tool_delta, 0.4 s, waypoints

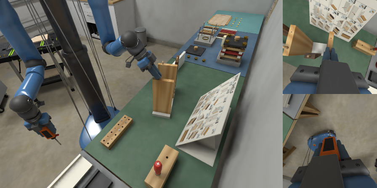R -535 652 413, 0 100 0, -95 0 -30, 46. L 52 458 593, 56 81 -18, -31 0 -95, 6. Base. Camera 1557, -5 70 71, 100 7 0

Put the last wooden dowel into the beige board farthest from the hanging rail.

R501499499500500500491 L496500506500498500494 B500500500
